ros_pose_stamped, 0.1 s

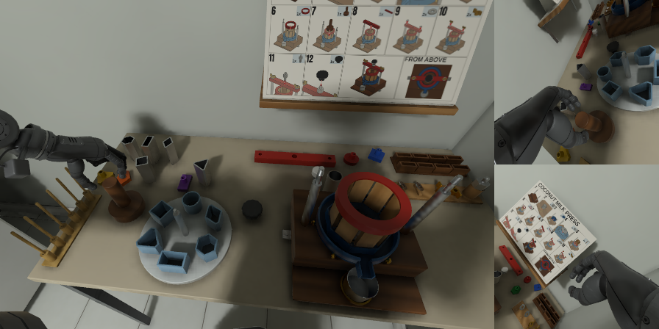R 589 -333 502, 21 15 -97, 79 56 26, 12, tips 14 33 124, 24 60 126, 6 61 125, -10 40 66, -21 39 60. L 343 468 142, -1 0 -100, -84 55 1, 50, tips 15 -15 125, 24 -79 126, 6 -80 125, -10 -40 66, -22 -39 60. Base. Head 18 43. Camera 109 26 578, 64 22 -74, 30 -95 -2
right_pose: {position: {x: 0.5886, y: -0.3333, z: 0.5022}, orientation: {x: 0.455, y: 0.881, z: 0.116, w: 0.058}}
right_gripper: {position: 0.0123}
right_thumb: {thumb_x: 0.0145, thumb_y: 0.0334, thumb_z: 0.1244}
right_index: {index_x: 0.0240, index_y: 0.0603, index_z: 0.1257}
right_middle: {middle_x: 0.0061, middle_y: 0.0610, middle_z: 0.1249}
right_ring: {ring_x: -0.0097, ring_y: 0.0405, ring_z: 0.0661}
right_little: {little_x: -0.0211, little_y: 0.0388, little_z: 0.0598}
left_pose: {position: {x: 0.3427, y: 0.4677, z: 0.1423}, orientation: {x: 0.476, y: -0.880, z: -0.004, w: 0.006}}
left_gripper: {position: 0.0500}
left_thumb: {thumb_x: 0.0150, thumb_y: -0.0145, thumb_z: 0.1246}
left_index: {index_x: 0.0238, index_y: -0.0793, index_z: 0.1256}
left_middle: {middle_x: 0.0063, middle_y: -0.0797, middle_z: 0.1254}
left_ring: {ring_x: -0.0098, ring_y: -0.0402, ring_z: 0.0659}
left_little: {little_x: -0.0216, little_y: -0.0391, little_z: 0.0596}
base: {forward: 0.0000, left: 0.0000, turn_left: 0.000}
head: {pan: 0.309, tilt: 0.758}

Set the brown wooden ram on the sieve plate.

right_pose: {position: {x: 0.5884, y: -0.3331, z: 0.5023}, orientation: {x: 0.455, y: 0.881, z: 0.116, w: 0.058}}
right_thumb: {thumb_x: 0.0146, thumb_y: 0.0332, thumb_z: 0.1244}
right_middle: {middle_x: 0.0061, middle_y: 0.0611, middle_z: 0.1249}
right_little: {little_x: -0.0209, little_y: 0.0388, little_z: 0.0598}
left_pose: {position: {x: 0.3434, y: 0.4674, z: 0.1332}, orientation: {x: 0.476, y: -0.880, z: -0.004, w: 0.006}}
left_gripper: {position: 0.0497}
left_thumb: {thumb_x: 0.0151, thumb_y: -0.0144, thumb_z: 0.1242}
left_index: {index_x: 0.0238, index_y: -0.0795, index_z: 0.1256}
left_middle: {middle_x: 0.0063, middle_y: -0.0797, middle_z: 0.1250}
left_ring: {ring_x: -0.0106, ring_y: -0.0402, ring_z: 0.0661}
left_little: {little_x: -0.0215, little_y: -0.0392, little_z: 0.0596}
base: {forward: -0.0001, left: 0.0001, turn_left: 0.000}
head: {pan: 0.308, tilt: 0.759}
